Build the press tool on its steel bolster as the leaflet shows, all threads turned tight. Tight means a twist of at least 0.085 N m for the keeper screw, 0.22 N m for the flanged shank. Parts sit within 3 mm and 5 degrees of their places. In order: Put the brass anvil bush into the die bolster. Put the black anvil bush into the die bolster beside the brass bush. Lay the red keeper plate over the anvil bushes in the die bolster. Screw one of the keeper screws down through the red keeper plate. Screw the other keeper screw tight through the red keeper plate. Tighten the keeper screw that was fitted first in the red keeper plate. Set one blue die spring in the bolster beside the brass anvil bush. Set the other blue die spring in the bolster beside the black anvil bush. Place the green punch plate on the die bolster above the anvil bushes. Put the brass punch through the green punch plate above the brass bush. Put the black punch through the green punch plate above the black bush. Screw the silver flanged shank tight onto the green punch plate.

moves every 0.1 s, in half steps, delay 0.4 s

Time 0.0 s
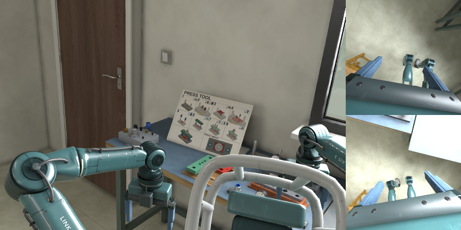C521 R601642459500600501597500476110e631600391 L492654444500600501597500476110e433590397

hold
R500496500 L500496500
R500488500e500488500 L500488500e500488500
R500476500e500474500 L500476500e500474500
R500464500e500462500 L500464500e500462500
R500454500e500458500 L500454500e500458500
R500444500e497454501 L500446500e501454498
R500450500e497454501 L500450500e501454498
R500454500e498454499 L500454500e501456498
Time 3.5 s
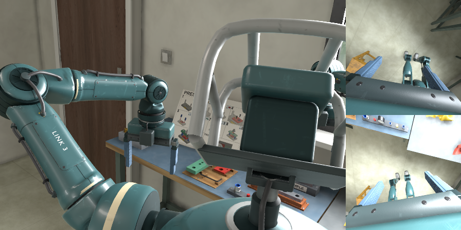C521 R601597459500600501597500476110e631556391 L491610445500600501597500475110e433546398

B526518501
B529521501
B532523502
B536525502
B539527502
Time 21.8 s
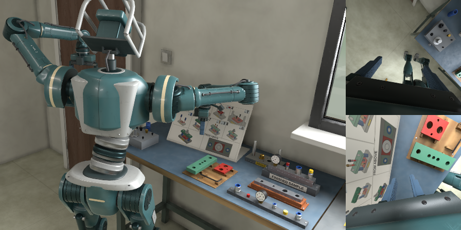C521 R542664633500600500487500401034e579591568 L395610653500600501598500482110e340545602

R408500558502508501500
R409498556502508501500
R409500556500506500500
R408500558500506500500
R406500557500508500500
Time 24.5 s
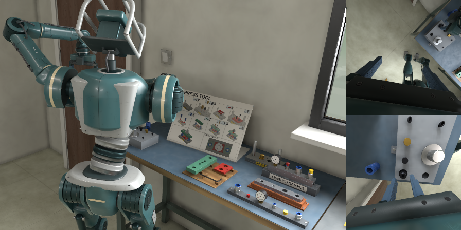C521 R455676688500600500464500407034e500603630 L395610653500600501598500482110e340545602

R500512500
R500504500
hold
hold
hold
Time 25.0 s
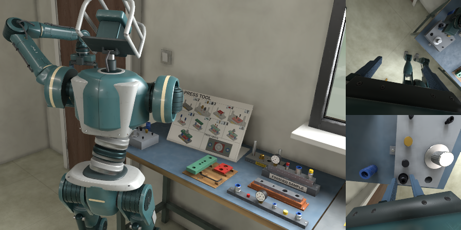C521 R455683688500600500464500407034e498607630 L395610653500600501598500482110e340545602

R500500500500502500466
hold
hold
hold
hold
hold
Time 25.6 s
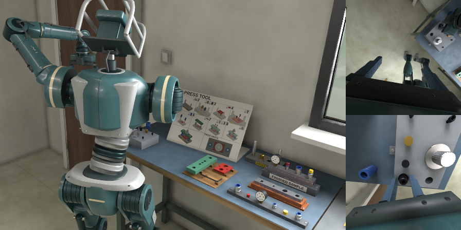C521 R455684688500600500464500407029e498608630 L395610653500600501598500482110e340545602

R500488500
R500466500
R514444493
R536432480500502500500
R561444465499506502500
R581468454497506501500
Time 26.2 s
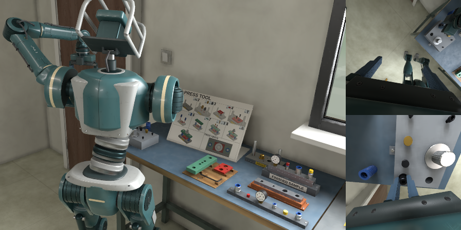C521 R455683688500600500464500407019e498607630 L395610653500600501598500482110e340545602

R592488446498506499500
R595496443498506499500e606470468
R596500442498508499500
R597500444498508499500
R597502444498508499500
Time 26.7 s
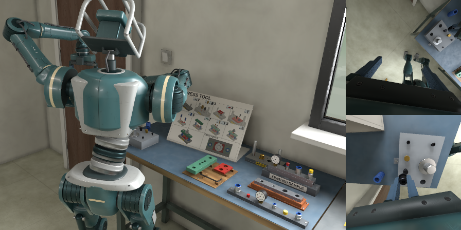C521 R467670681500600500461500408019e518596629 L395610653500600501598500482110e339545602

R595502445500508500500
R595500445500508500500
R595498445498508499500
R574500455
R537500478
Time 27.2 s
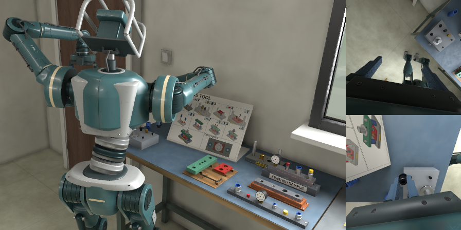C521 R492669667500600500455500411019e544590619 L395610653500600501598500482110e339545602

R509500495500500500500
hold
hold
R537500478500504500500e523492471
R577500455500508500500
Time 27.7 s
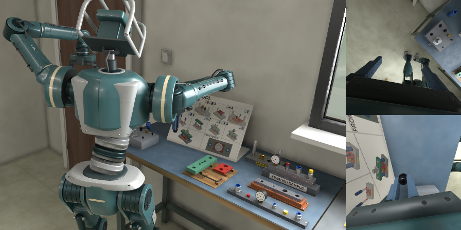C521 R511669655500600500451500413019e561589604 L395610653500600501598500482110e339545602

R595498443500508500500
R595498443500508500500
R595500445498508499500
R595500445498508499500
R595500445498508499500
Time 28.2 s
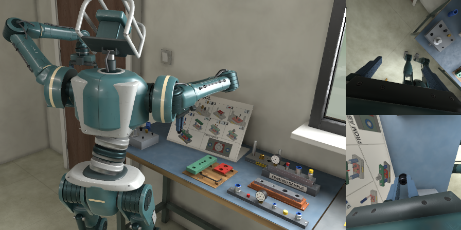C521 R519670651500600500448500415019e566588598 L395610653500600501598500482110e340545602

R595500445500508500500
R595500445500510500500
R595498445500510500500
R595498445500508500500
R595500445500508500500
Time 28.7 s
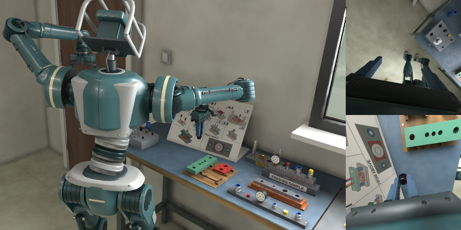C521 R544669636500600500442500418019e578591573 L395610653500600501598500482110e339545602

R596500446498508499500
R596500451498508499500
R599500459498508499500
R603500469501508498500
R608500487501508498500
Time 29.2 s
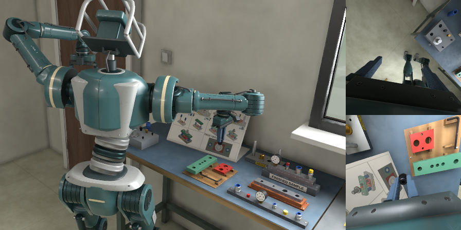C521 R569669621499600501436500423019e580597549 L395610653500600501598500482110e339545602

R609500503501506498500
R608500516500506500500
R606502519501506498500
R603514520499506497500e503488577
R594530520499506497500e499494590
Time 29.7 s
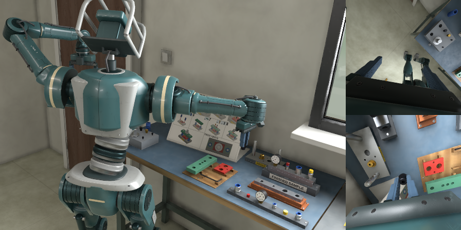C521 R596669611500600500430500428019e579599540 L395610653500600501598500482110e339545602

R567550516501506498500e498506583
R540562510501504498500
R517556506
R505542503
R500522500
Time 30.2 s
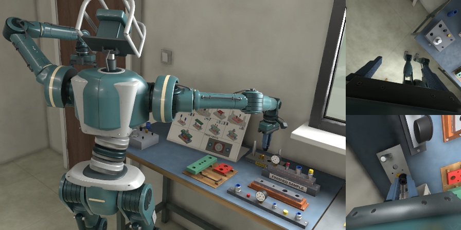C521 R623673615499600500426499432019e580597558 L395610653500600501598500482110e339545602

hold
R497500501
hold
R500500500
hold
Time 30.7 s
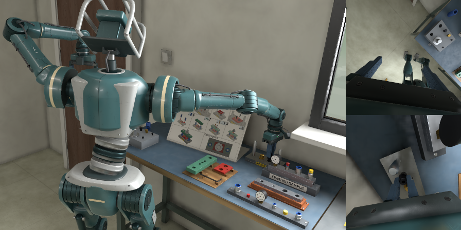C521 R629685617500600500425500434019e579601568 L395610653500600501598500482110e340545602

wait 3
R500504500
R501506498
R501508498
R500508500
R500510500
R500512500
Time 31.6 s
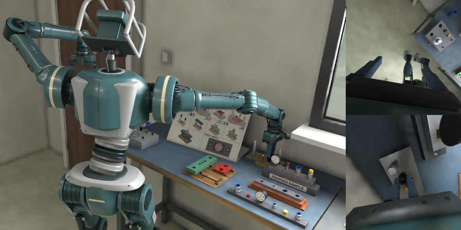C521 R628685617500600500425500434019e579601568 L395610653500600501598500482110e340545602

R500516500
R500514500
R500508500
hold
hold
